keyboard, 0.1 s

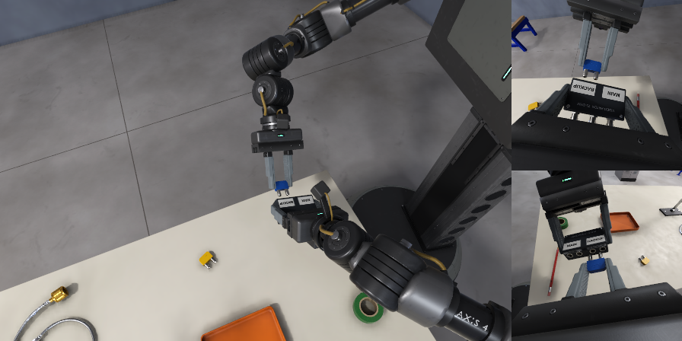R 17 635 395, 5 60 -80, -92 -28 -26, 31. L 49 649 337, -38 61 70, 93 28 26, 90. Camera 787, -5 83 56, 100 6 0

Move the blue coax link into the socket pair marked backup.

R> a1 s2 x31 L> x10
